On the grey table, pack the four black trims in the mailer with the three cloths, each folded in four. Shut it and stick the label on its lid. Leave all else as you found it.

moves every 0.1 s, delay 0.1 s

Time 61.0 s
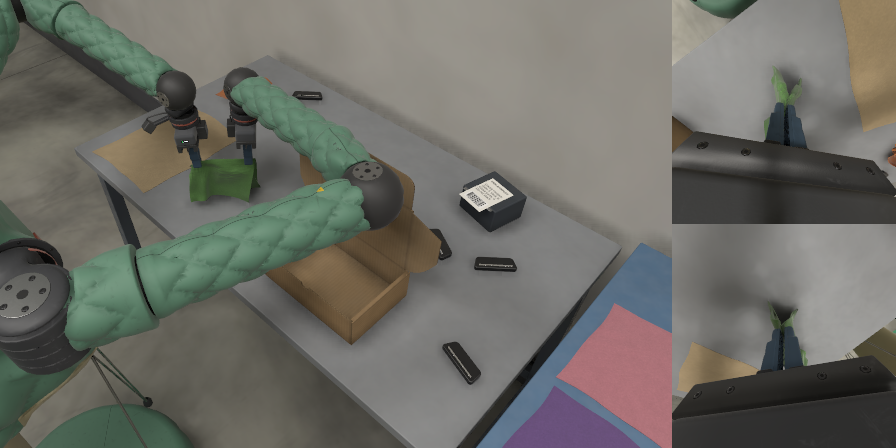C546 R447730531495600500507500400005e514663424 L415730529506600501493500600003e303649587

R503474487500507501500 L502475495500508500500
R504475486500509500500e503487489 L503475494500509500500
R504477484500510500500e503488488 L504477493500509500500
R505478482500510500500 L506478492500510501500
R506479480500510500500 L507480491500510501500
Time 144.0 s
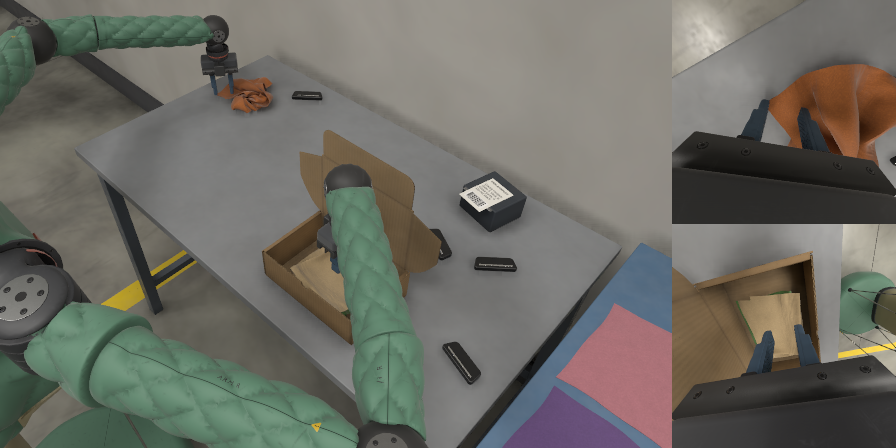C546 R505726440498600503430500429030e513670312 L411761655500600500599500515041e305680590

hold
hold
L499498499
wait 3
L499499499
L499501499
L499502499
L499502500
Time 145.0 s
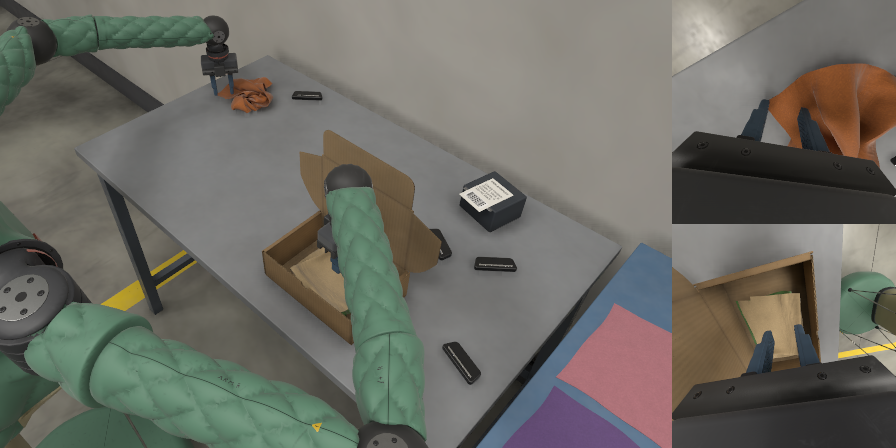C546 R505726440498600503430500429030e513670312 L411762655500600500599500515041e305680589

L499502500
L499502499
L499503499
hold
hold
L499502499
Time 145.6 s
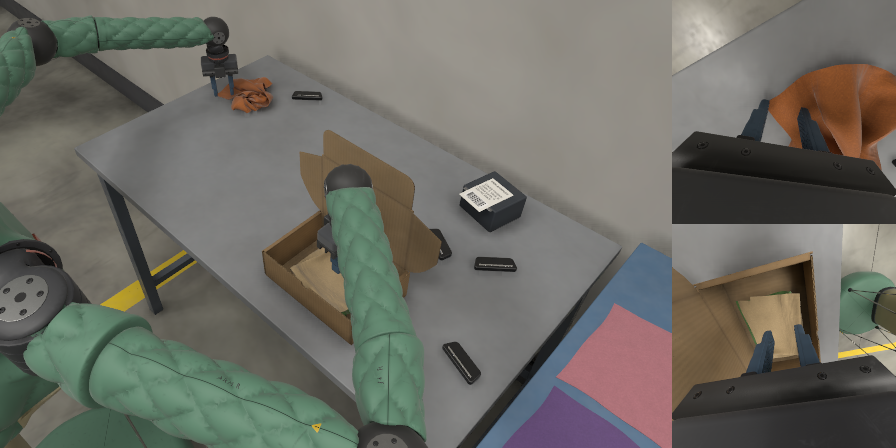C546 R505726440497600503430500429030e513670312 L411762655500600501599500515041e305681589

hold
hold
L499502499500500500490
L499502499500500500490
L499502499500500500490
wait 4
L499502500500500500503
L499502500500500500495
hold
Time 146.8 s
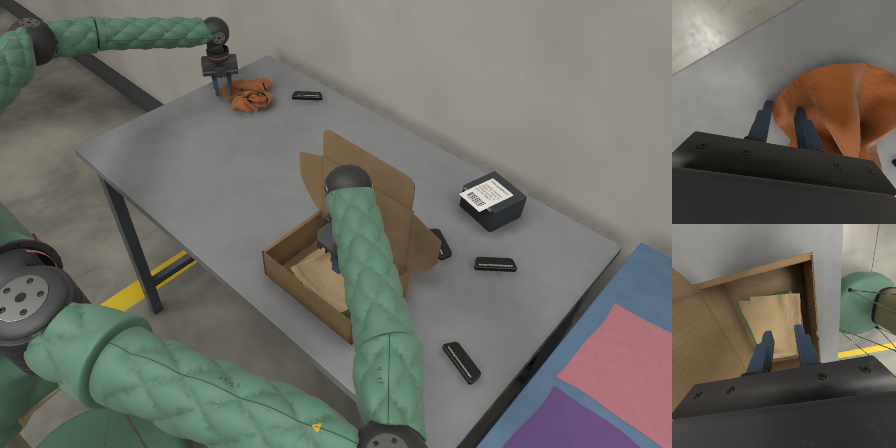C546 R506726440497600503430500429030e513670312 L412762655500600501599500515031e305681589

hold
hold
L498503499500500500492
hold
L498502499
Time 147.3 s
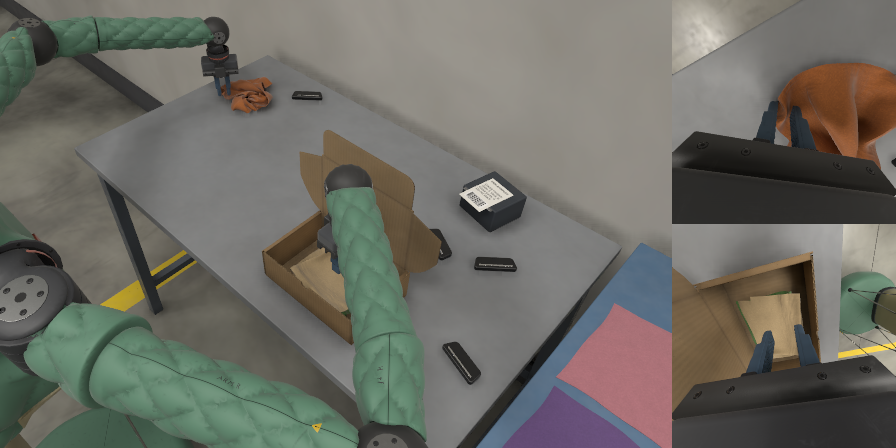C546 R506726440497600503430500429030e513670312 L412762655500600501599500515019e305681589

hold
L499502499499500500492
hold
hold
hold
L498502500500500500495
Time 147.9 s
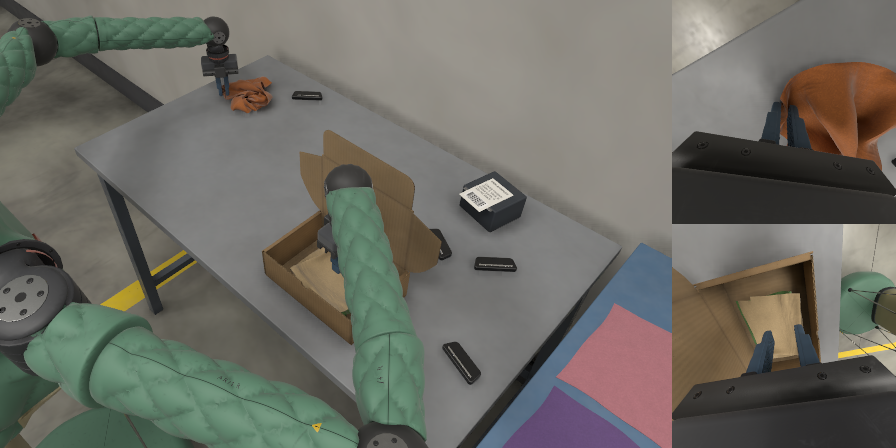C546 R505726440497600503430500429030e513670312 L412762655500600500599500515011e305681589

L498503500500500500495
hold
L498502500
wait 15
L499503500
hold
L498502499
hold
hold
hold
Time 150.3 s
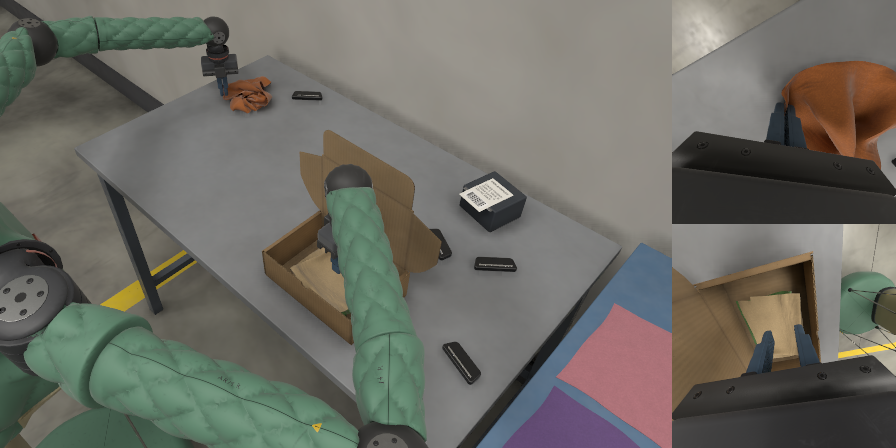C546 R506726440497600503430500429030e513670312 L412762655500600500599500515003e305681589

hold
hold
hold
L499503500
hold
hold
L498502499
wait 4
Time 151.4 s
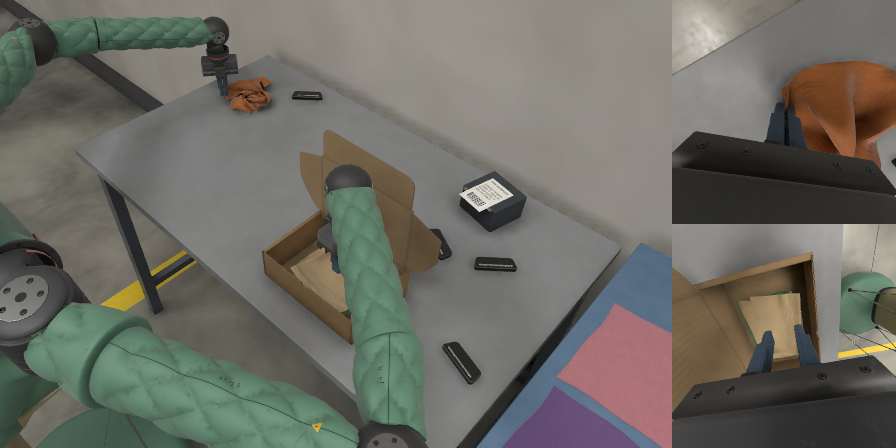C546 R506726440497600503430500429030e513670312 L412762655500600500599500515003e305681589

hold
hold
hold
L499503500
hold
L498502499
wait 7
L499503500
hold
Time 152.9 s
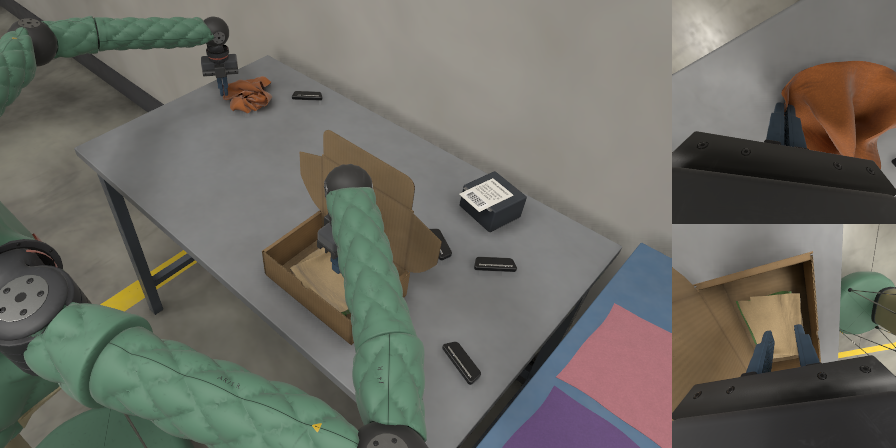C546 R505726440497600503430500429030e513670312 L412762655500600500599500515003e305681589

L498502499
hold
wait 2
L498495499
L498487499
L499476499
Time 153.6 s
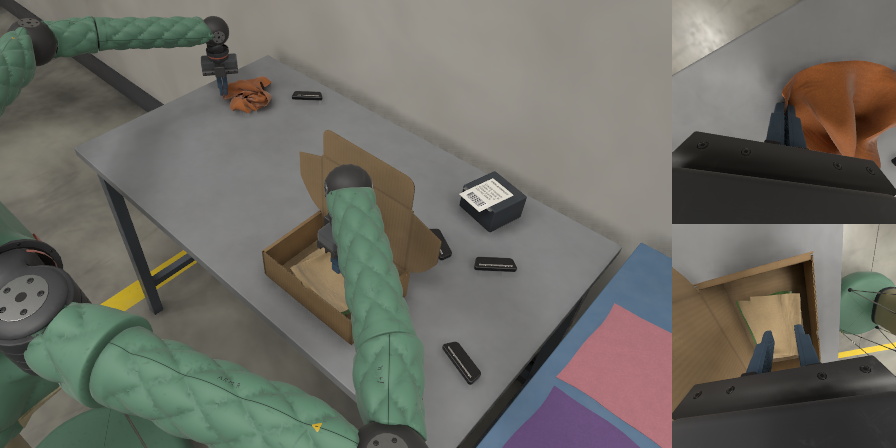C546 R506726440497600502430500429030e513671312 L411760655500600500599500515003e304680590

L499468497
L498465496e504487500
L498466495
L499465494500500499500
L499468493500499499500
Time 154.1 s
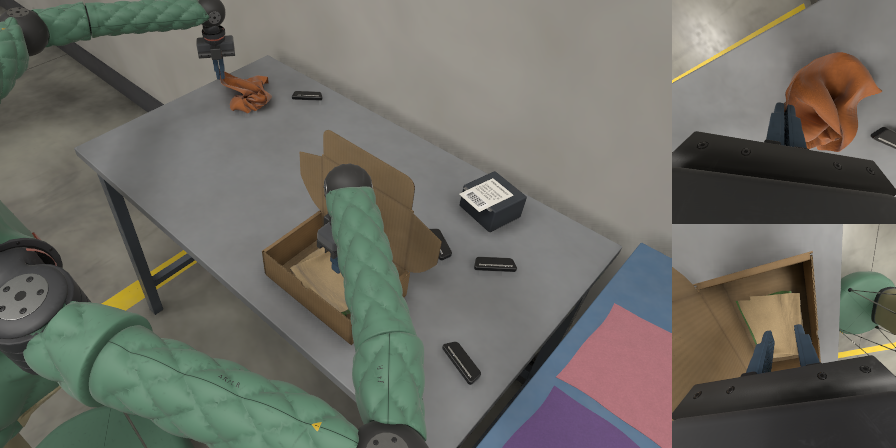C546 R505726440497600503430500429030e513670312 L411742653500600500599499515003e301673590

L499468492500498498500
L498468490500498497500e498491500
L498468488500498497500e498490500
L499469486499498498500e499491499
L499469484499498498500e498492499
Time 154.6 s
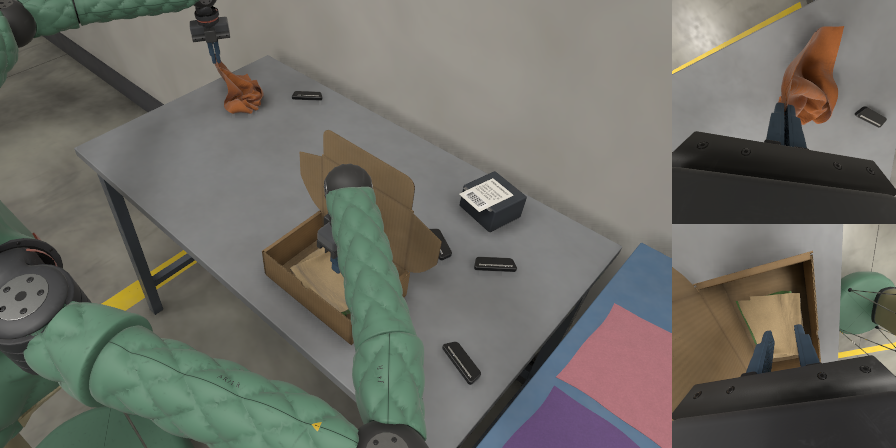C546 R505726440498600503430500429030e513670312 L411727648504600501598495518003e296668589

L499471484500498498500e498492499
L500470483500498497500
L500472481499498497500
L500472481499498497500
L500473481500498498500
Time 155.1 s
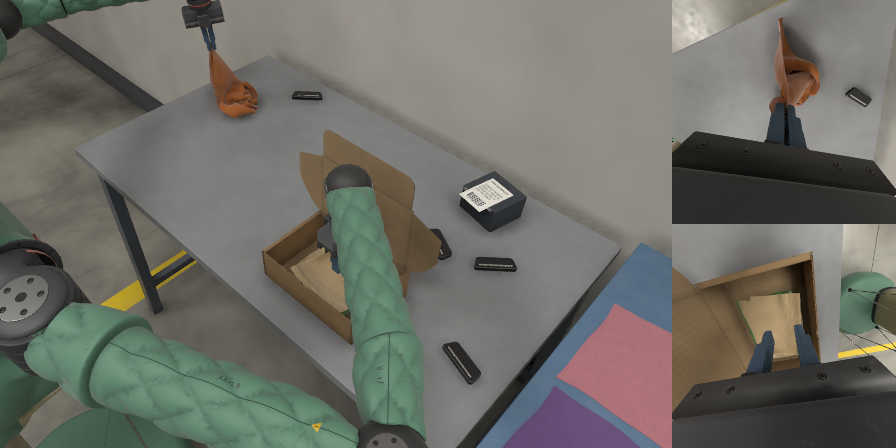C546 R505726440498600503430500429030e513671312 L411710638510600500597490523003e288662588

L500472480500497498500
L500473480499497497500e499492499
L500473479499497497500
L500474478498496497500
L501474478498495497500
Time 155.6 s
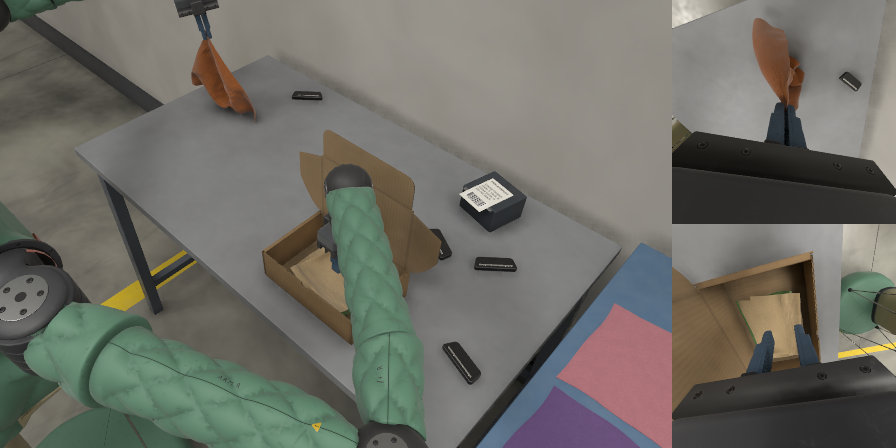C546 R505726440498600503430500429030e513670312 L412697627514599500595486528003e284658587

L502474478498495497500
L502475477497495497500
L502475476497495497500e501493499
L502476476498495497500e502491499
L502476475498495497500e502493499
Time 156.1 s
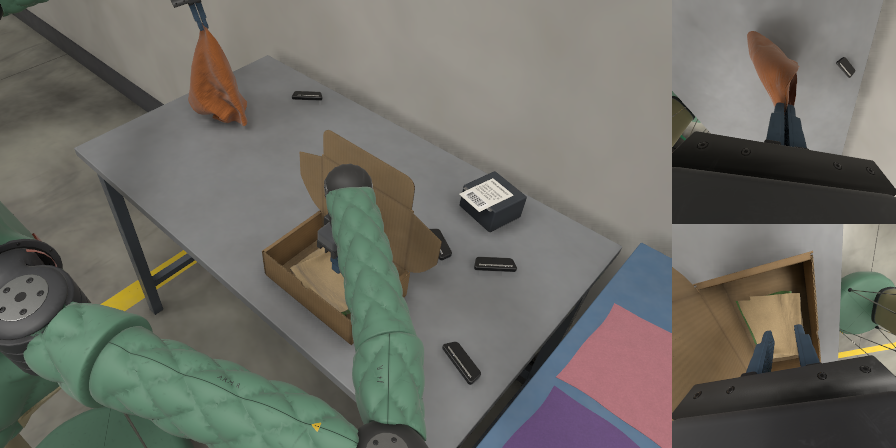C546 R505726440497600503430500429030e513670312 L413683614521598498590482539003e281653586

L503477475498495497500e504496500
L503477474498495497500e505495500
L503479474498495497500e504495500
L503480473497495496500e504496500
L504481473497495496500e503493499
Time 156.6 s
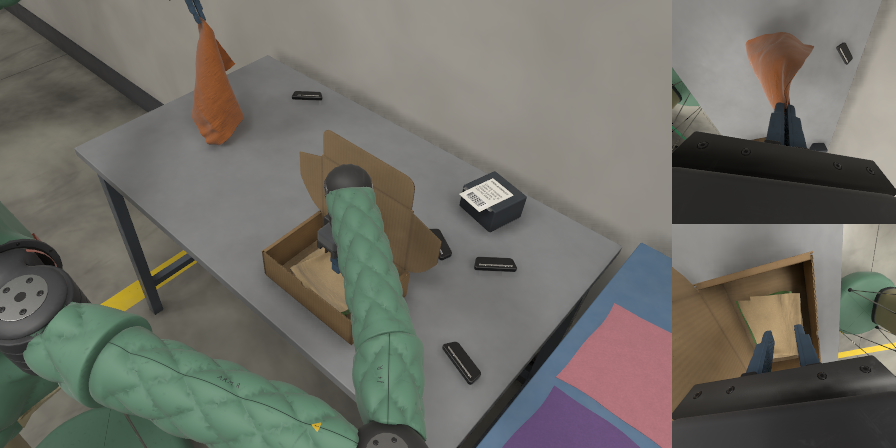C546 R506726440497600503430500429030e513670312 L416671600527596496585478548003e279650585

L504482472498495497500e506495500
L505482470498495497500e507495500
L505484471497494497500
L504486470496494497500
L505488469496495498500
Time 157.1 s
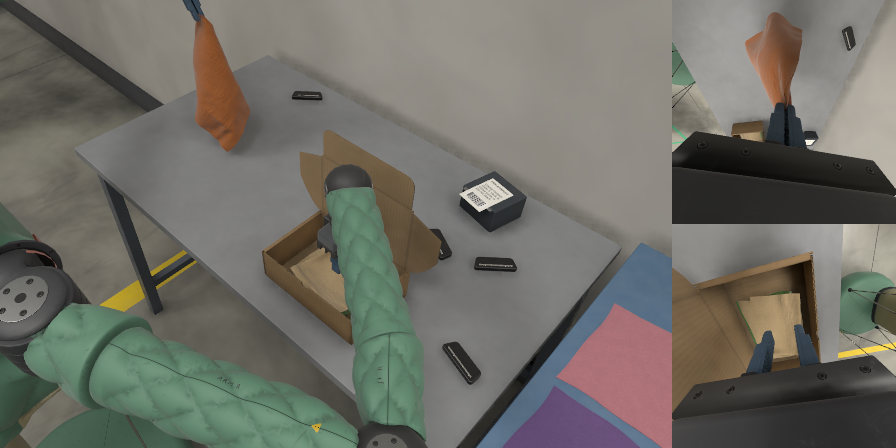C546 R506726440497600503430500429030e513671312 L419663584533594495578476558003e279647584

L505488469494496498500
L506489468493496499500e511495501
L507491468493495499500e512494501
L507491467493495499500e513496501
L507492468493496499500e513497501
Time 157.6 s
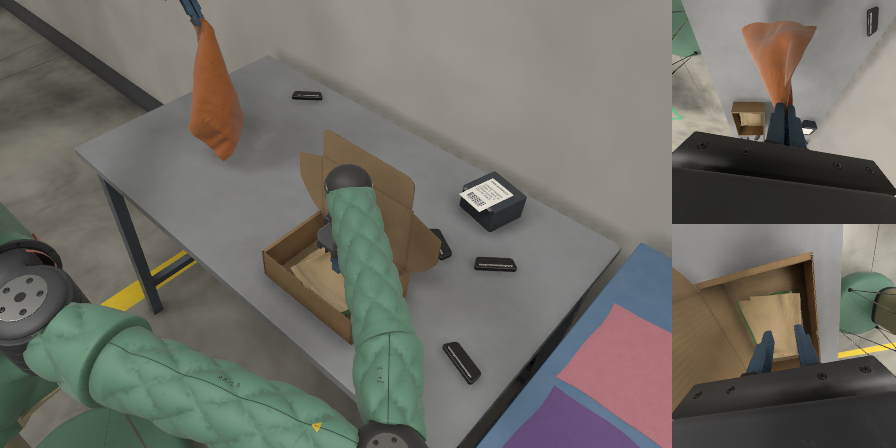C546 R506726440497600503430500429030e513670312 L423658566536593487572482567003e283644584

L507493468493496499500
L505495474494497499500
L503497482496498499500
L501498491
hold
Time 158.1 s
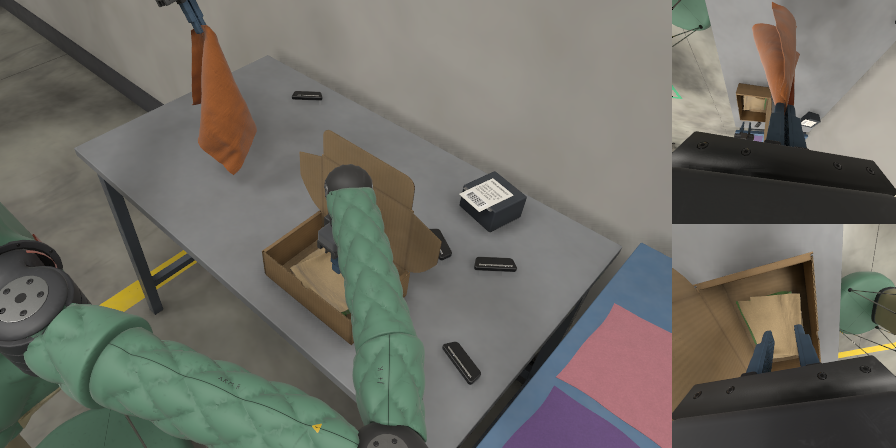C546 R506726440497600503430500429030e513671312 L427656554538591481568487572003e286643584

hold
hold
hold
hold
L497499500
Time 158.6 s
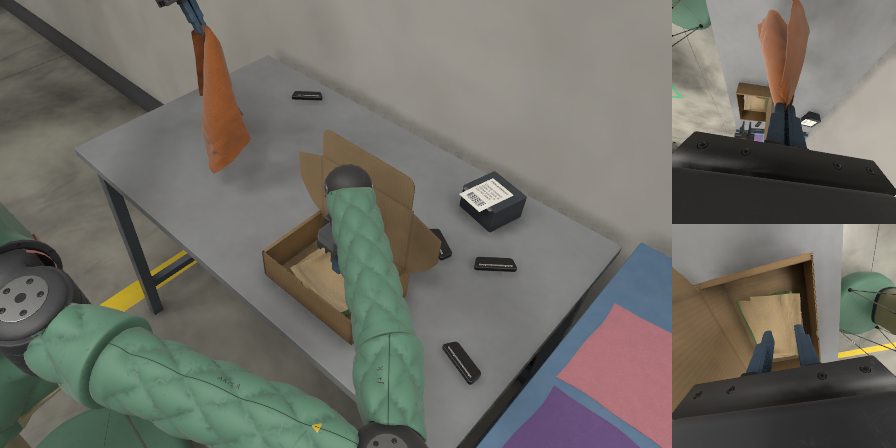C546 R506726440497600503430500429030e513671312 L427656554538591481568487572003e286643584

hold
L498499500
hold
hold
hold
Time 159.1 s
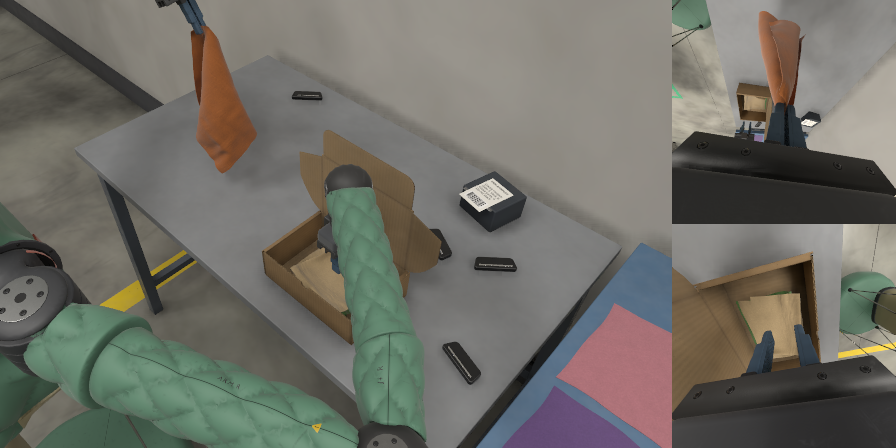C546 R506726440497600503430500429030e513671312 L426656554538591481568487572003e286643584

hold
hold
hold
hold
hold
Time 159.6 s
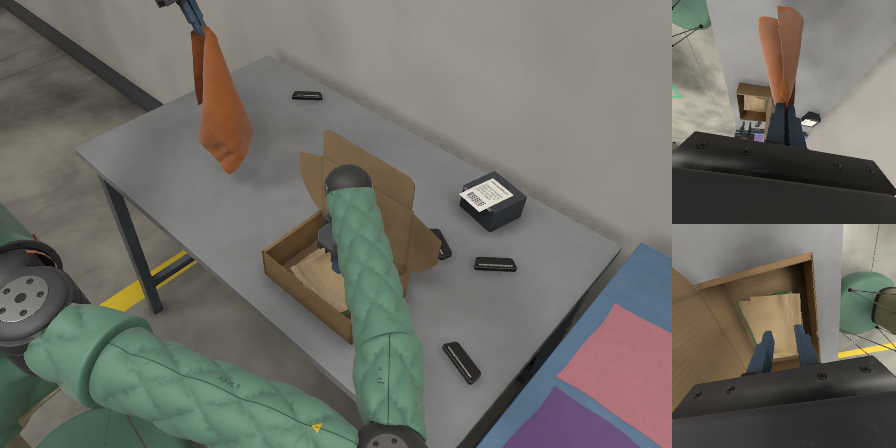C546 R506726440497600503430500429030e513671312 L426656554538591481568487572003e286643584

hold
hold
hold
hold
hold
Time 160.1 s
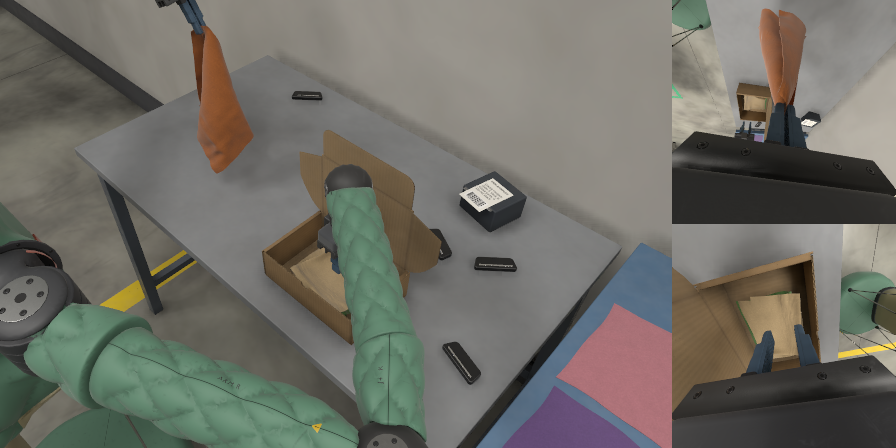C546 R506726440497600503430500429030e513671312 L426656554538591481568487572003e286643584

hold
hold
hold
hold
hold
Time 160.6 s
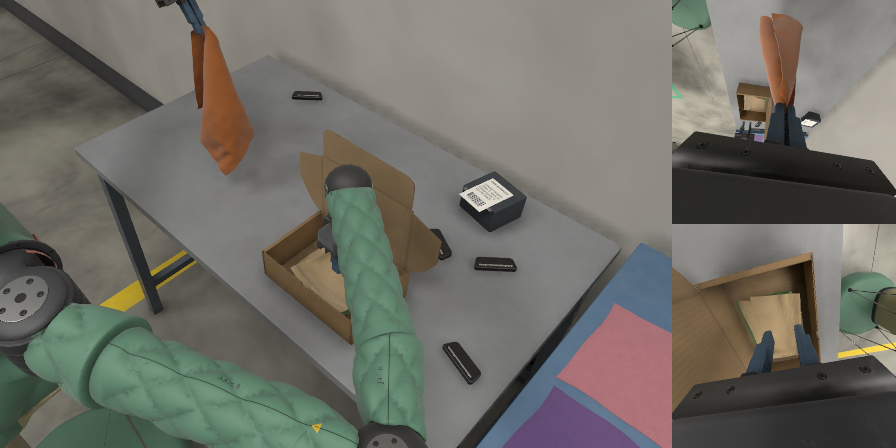C546 R506726440497600503430500429030e513671312 L426656554538591481568487572003e286643584

hold
hold
hold
hold
hold
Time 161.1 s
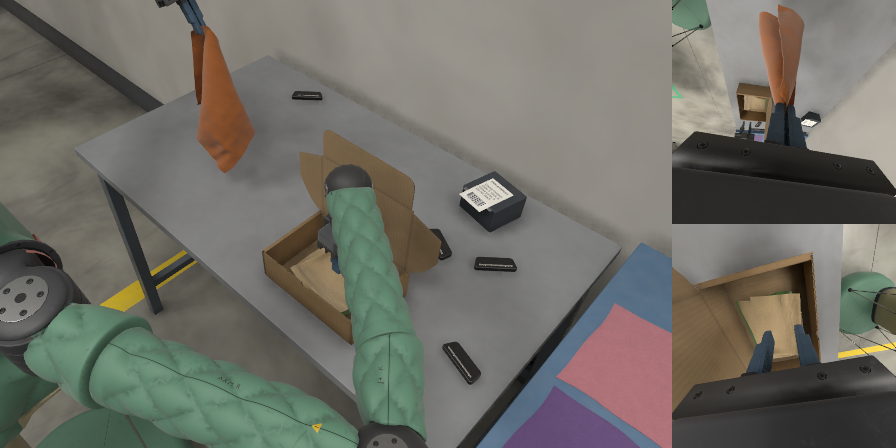C546 R506726440497600503430500429030e513671312 L426656554538591481568487572003e286643584

hold
hold
hold
hold
hold
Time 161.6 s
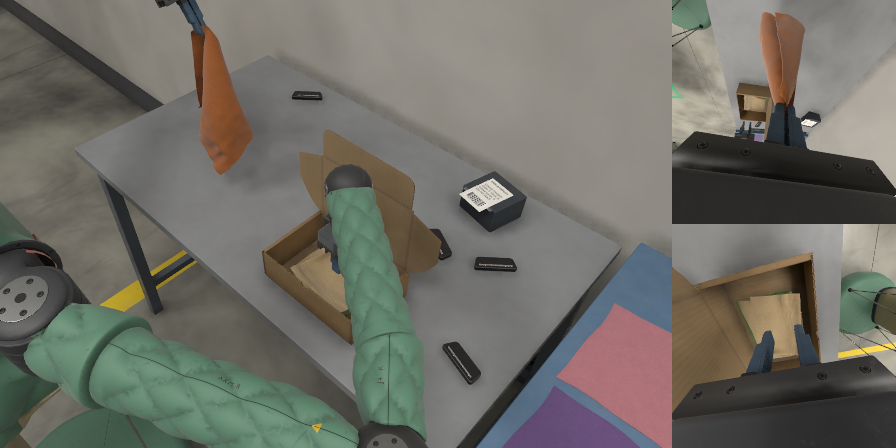C546 R506726440497600503430500429030e513671312 L426656554538591481568487572003e286643584

hold
hold
hold
hold
hold
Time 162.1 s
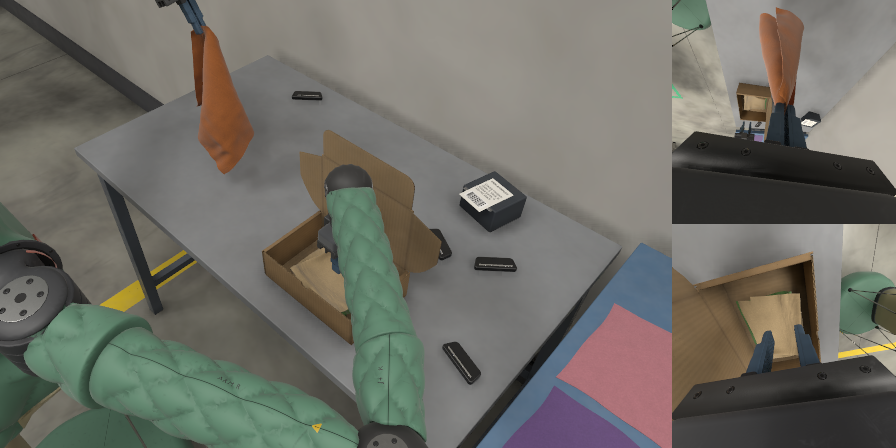C546 R506726440497600503430500429030e513671312 L426656554538591481568487572003e286643584

hold
hold
hold
R493497505501501501500 L498499501499499500500
R487496512503503501504 L498499502499497501500
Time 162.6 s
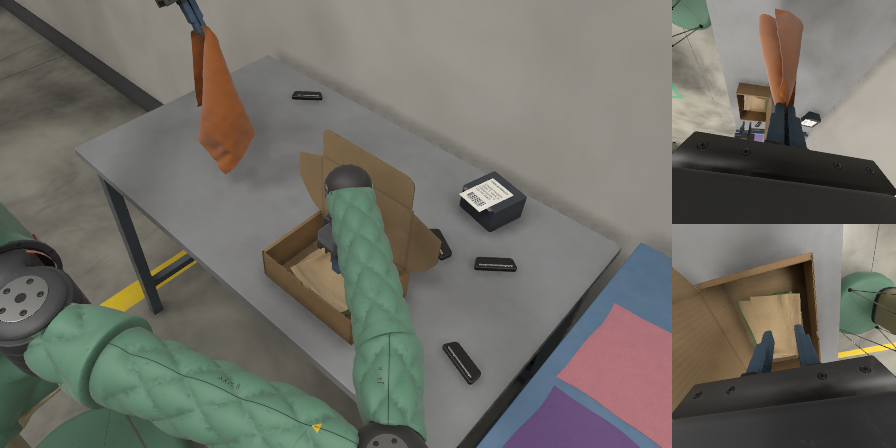C546 R505726441497600503430500429030e513671313 L426656554538591481568488573003e286643584

R481496518505504501500 L498499503499496501500
R476495523506504502506e508495519 L498498504499495501500
R474494525507505502500e508495520 L498498505498495502500
R474493525507505502500 L498498504498495502500e505497500
R474494526507505502500 L498499504498495502500
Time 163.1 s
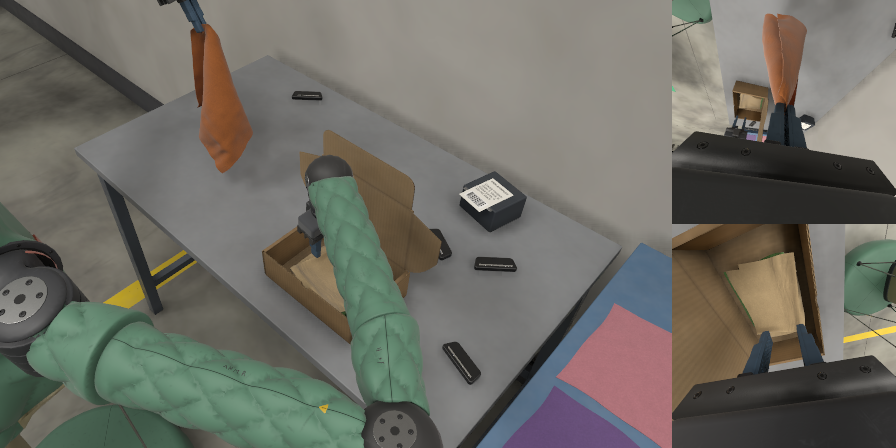C546 R493724453494599515424505436036e517669320 L426656557536591481561492579003e286642584

R474494526507505502505 L498498505499495501500
R474495525507505502500 L498500505499494501500
R475494525508505502500 L498498504498494502500
R474494526508505503500 L498498504498495502500
R475494525507505503504 L498498504498495501500
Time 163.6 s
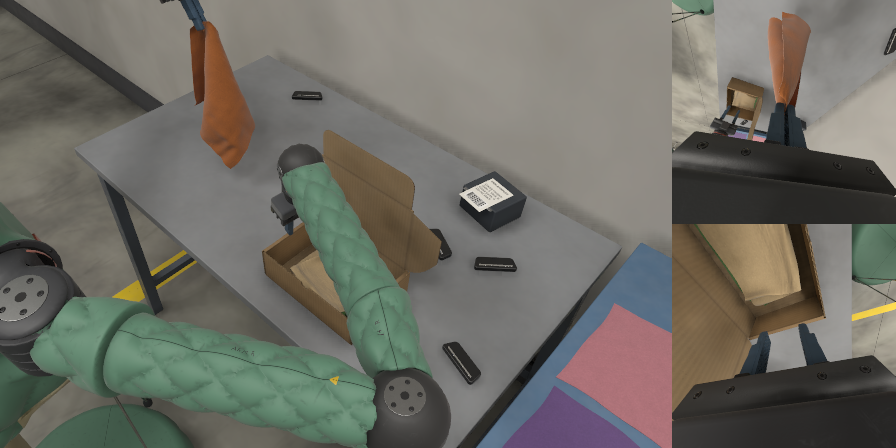C546 R479722467492596528417510445041e520669331 L426656559535592482553496585003e286641584

R475494526507505502500 L498498505498495501500
R475494526507505502500 L498498505499495502500
R476494525507505502500e506499529 L499499505499495502500
R476494524507505502505 L499499504498495501500
R476494525508505502500 L498498504498494501500
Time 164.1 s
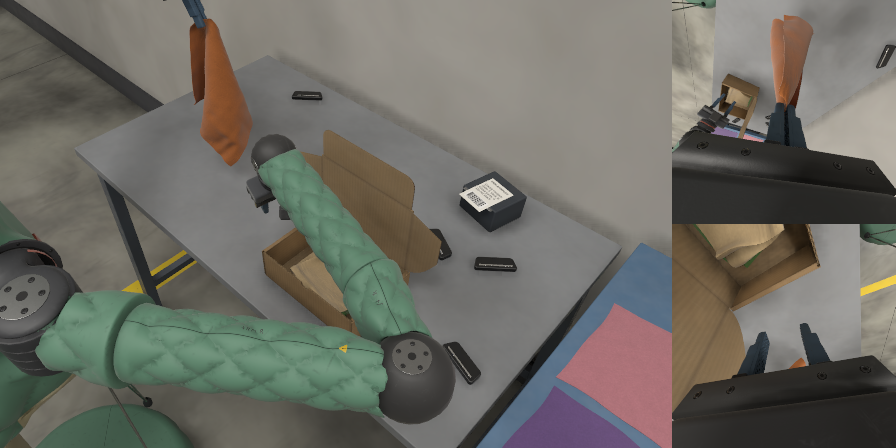C546 R466719482492591541412513455050e524668345 L426656562534592482545501590003e286641584

R475494526508505502500 L498498505499494502500
R475494525508505503500 L499498504499495502500
R476494526509506504503e504504528 L499499504498494501500
R477494526509506504500 L499499505498493501500
R477494526510506504500 L498498505498493502500
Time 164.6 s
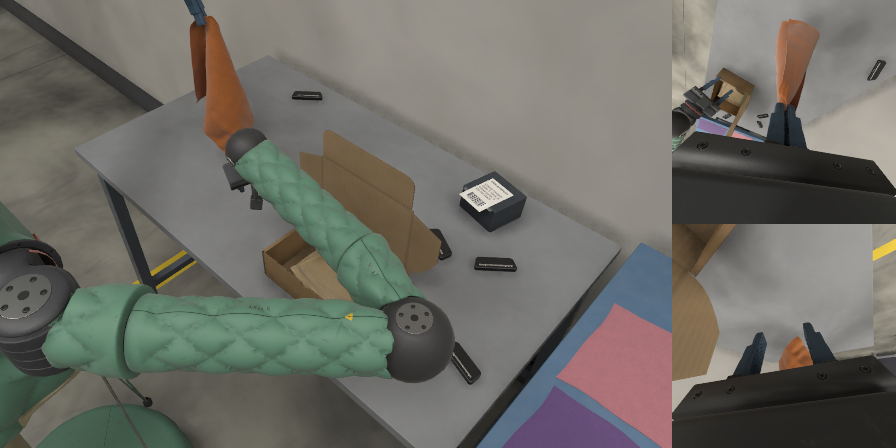C546 R453717496492583555407514466053e526670360 L425656566533593483534505594003e286640584

R477494527511506505500 L498498505498493502500e505496500
R478494527510506505503 L499499504498493502500
R478494527510506505500 L499498504498493502500
R478494527511507505500 L499498505498493502500
R479494527511507505500e497519534 L499498505498493501500
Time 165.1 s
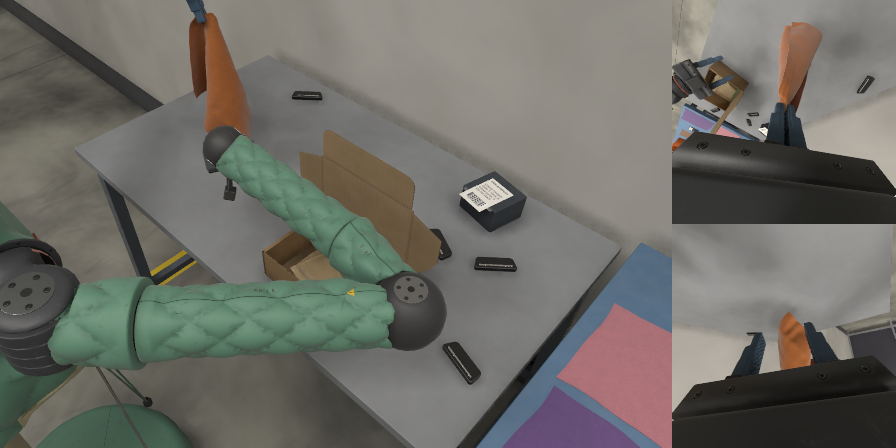C546 R441714512493570571402510481056e526678377 L425656569532593484520510597003e286639583

R480494527510506504500 L499498504498494501500e506500501
R480494527510506504500 L499498505498494502500
R480493527510506505504 L499498504499493502500
R481495527510506505500 L499500504499493502500
R482493526510506504500 L500497504498494501500
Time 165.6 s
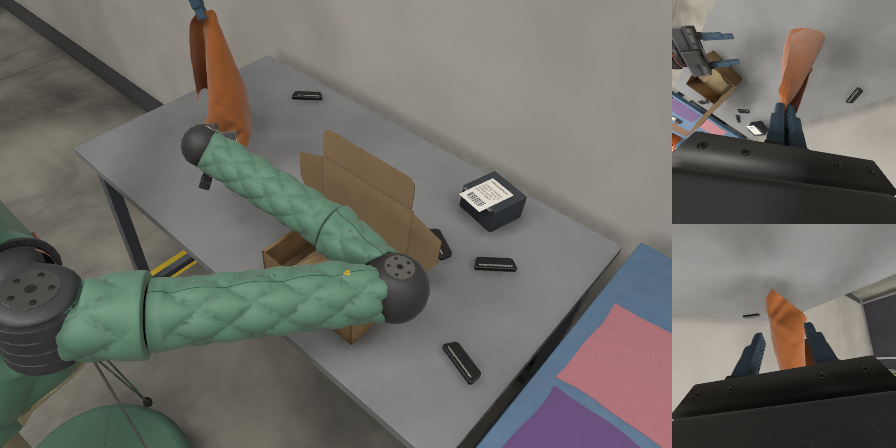C546 R430711528497555583400503494060e523689397 L424656573531594484507514599003e285638583

R485496521508505503500 L500498503498495501500
R489496515506504502500 L499498501499496501500
R495497506504502501500 L500498499
hold
hold
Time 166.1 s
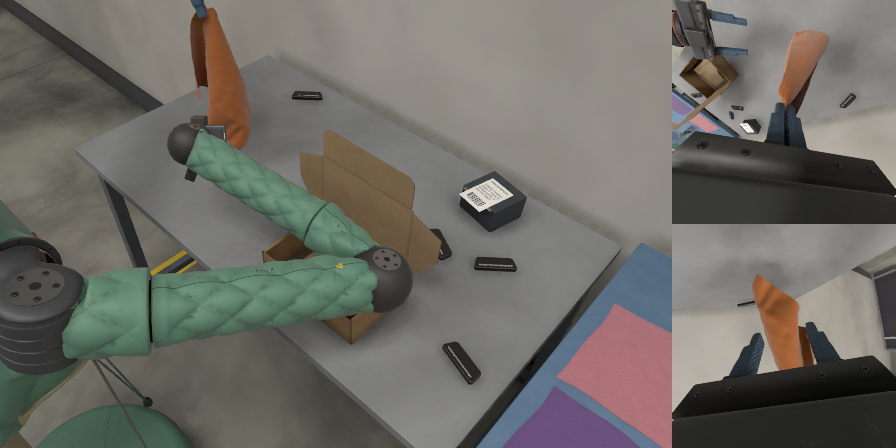C546 R425710536500547588400500500060e519697406 L424656574531594484502516599003e286638583

R500498498
hold
L499498499
R500499498 L500498498
R501499497 L501497497
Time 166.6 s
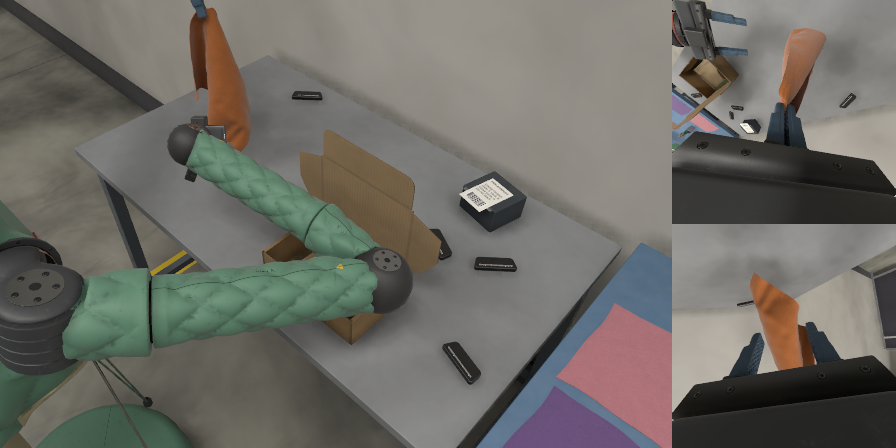C546 R425710536500547588400500500060e519697406 L424656574531594484502516599003e285638583

hold
hold
hold
hold
hold
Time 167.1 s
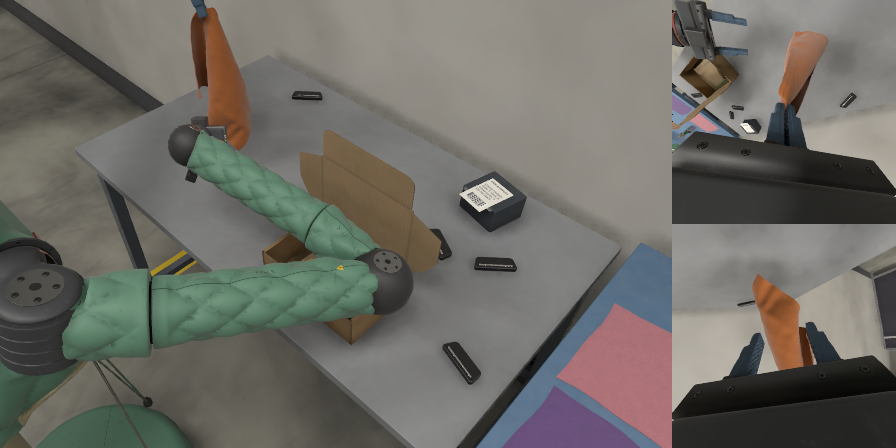C546 R425710535500547588400500500060e520698405 L424656574531594484502516599003e286638583

hold
hold
hold
hold
hold
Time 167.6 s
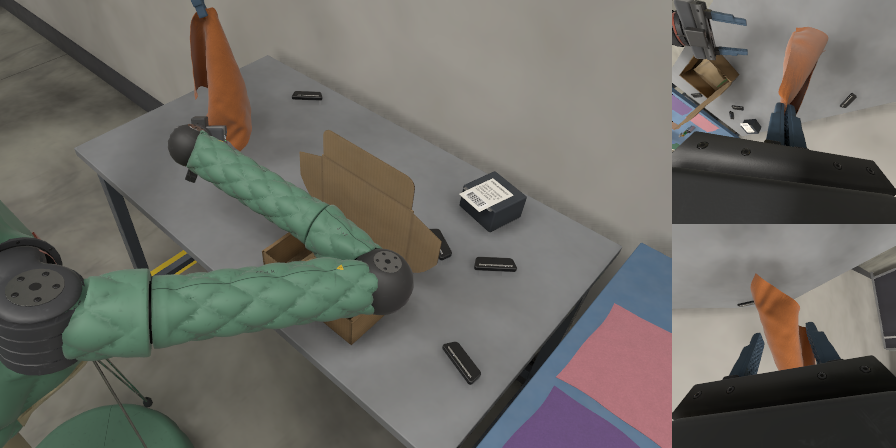C546 R425710535500547588400500500060e520698405 L424656574531594484502516599003e286638583

hold
hold
hold
hold
hold
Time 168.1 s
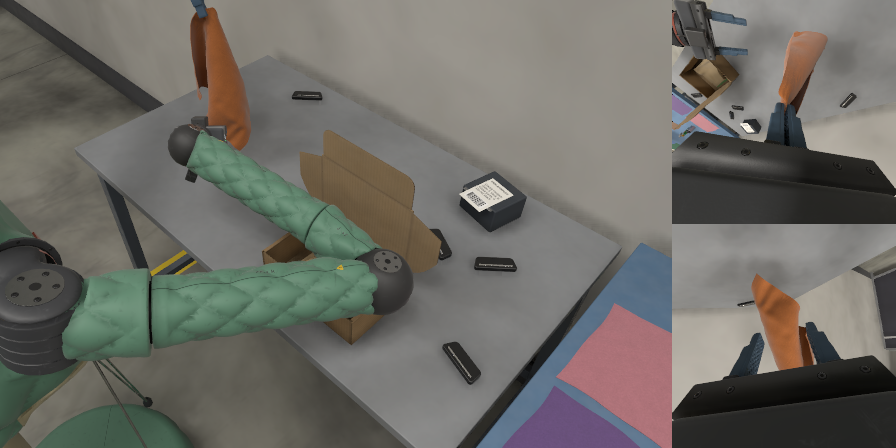C546 R425710535500547588400500500060e520698405 L424656574531594484502516599003e286638583

hold
hold
hold
hold
hold
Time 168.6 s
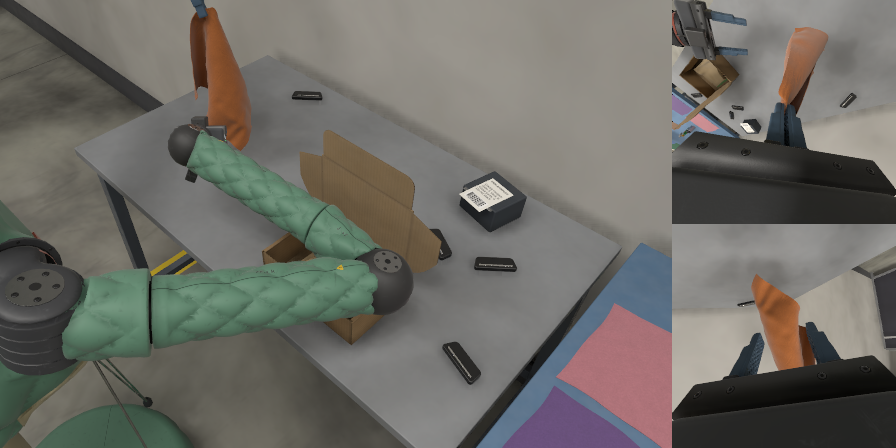C546 R425710535500547588400500500060e520698405 L424656574531594484502516599003e286638583

hold
hold
hold
hold
hold
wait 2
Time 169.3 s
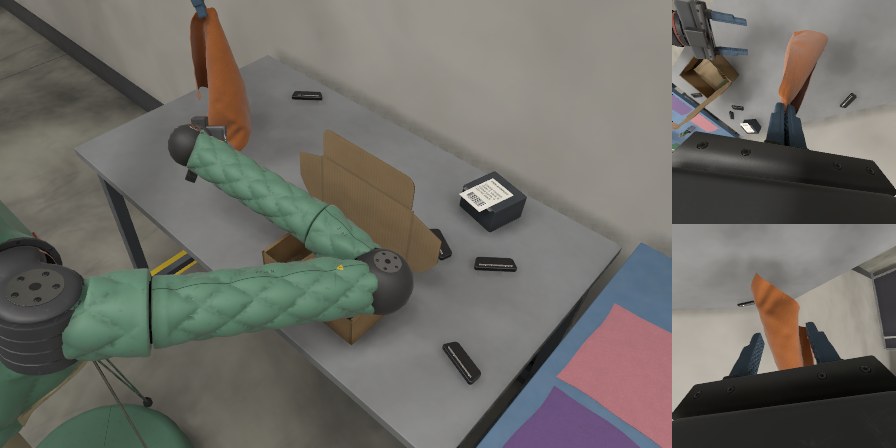C546 R425710535500547588400500500060e520698405 L424656574531594484502516599003e286638583

hold
hold
hold
R498493500500499500500
R496488503500497500494e501489504
R494483506501496500500
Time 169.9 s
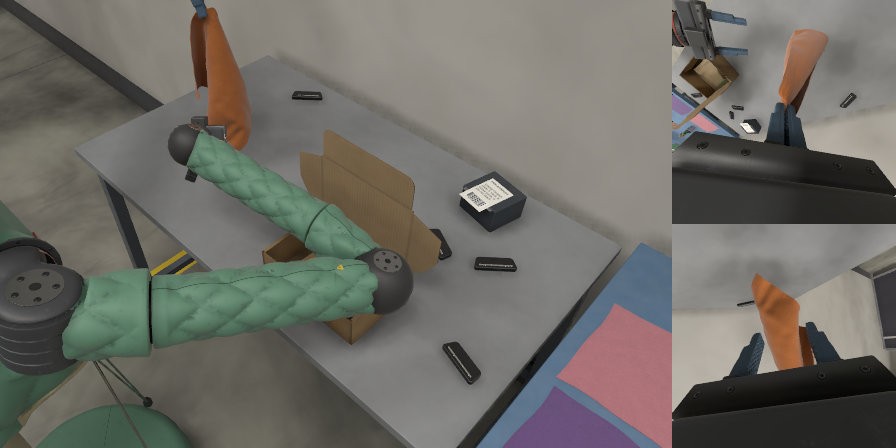C546 R425709536499547588400500498060e520695406 L424656574530594484502516599003e286638583

R492479508501495501489
R492478511502493501500
R492480513502493500482
R491483515502492500500
R490486518502491500478e497488512
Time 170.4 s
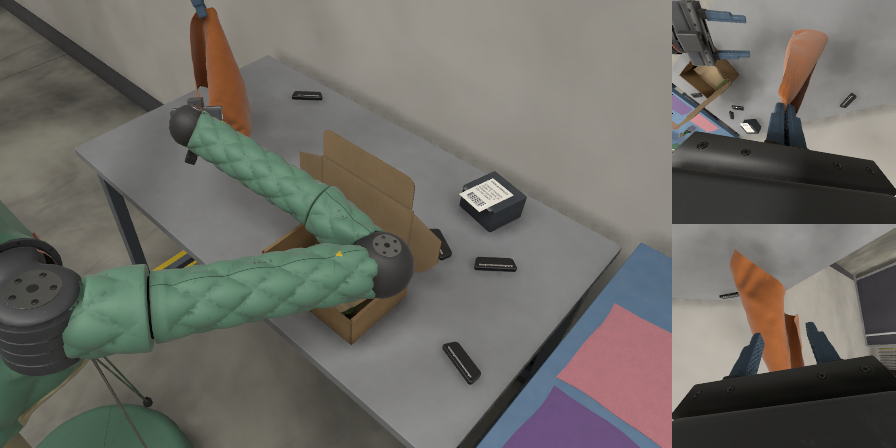C546 R421700541489545589401500488060e519690409 L424656574531594484502516599003e286638583

R490492519502493500500
R491497520502495501500
R493503520501497501500
R495507519
R497507515
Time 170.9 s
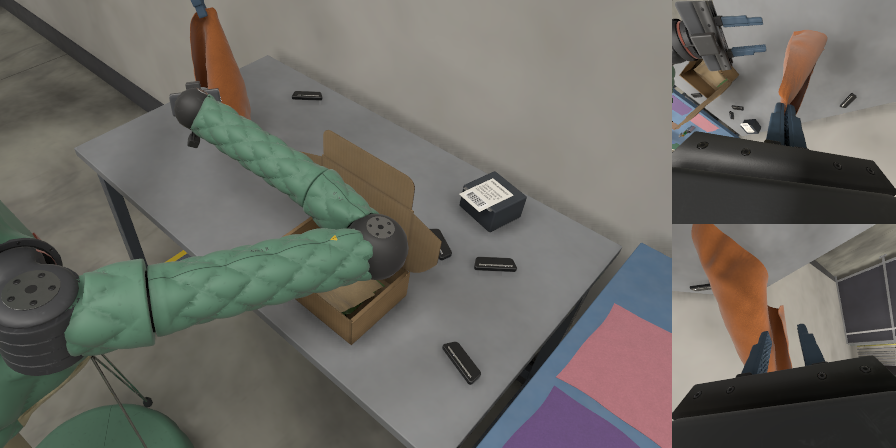C546 R416697553479543588403499477038e517687417 L424656574531594484502516599003e286638583

R498506509
R499503503
hold
hold
hold
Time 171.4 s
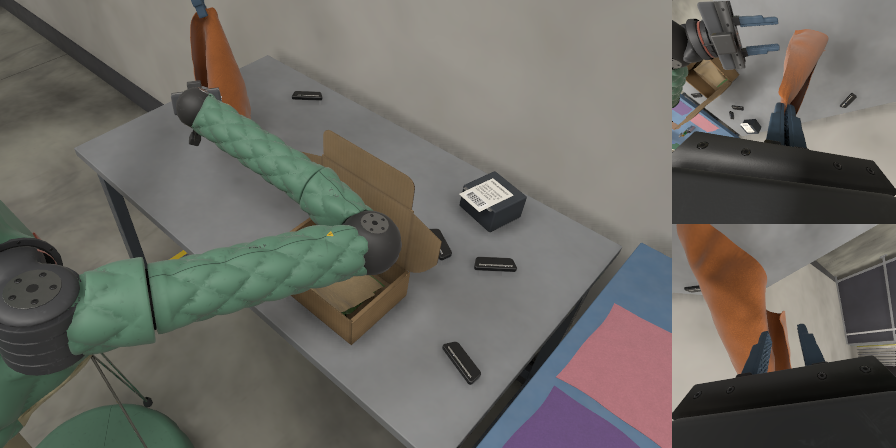C546 R415700558479542588403499477038e515690421 L424656574531594484502516599003e286638583

hold
hold
hold
R499500501500500500497
R498501504500500500494
R497503508
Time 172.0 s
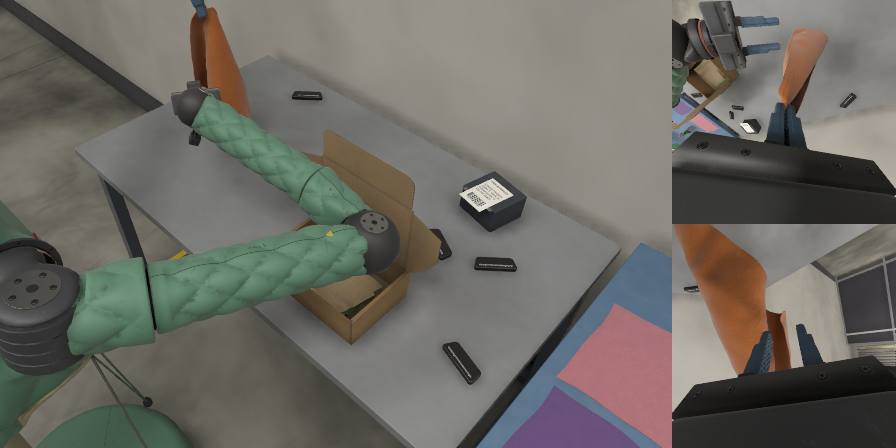C546 R415701559479542588403499477031e515690422 L424656574531594484502516599003e286638583

R497505510e495502510
R497506511
R497505511
R497506511
R497505511
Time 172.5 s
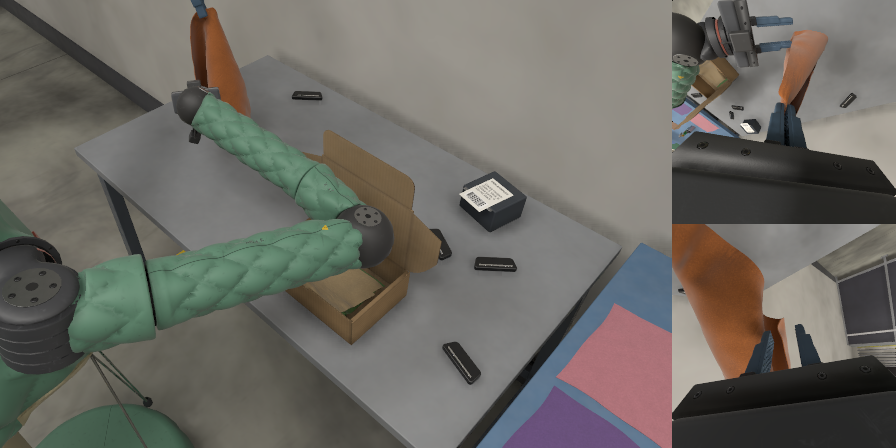C546 R413705566479543588403499477032e512692428 L424656574531594484502516599003e286638583

R497505511
R496505510
R497504508
R499502505
R499500502
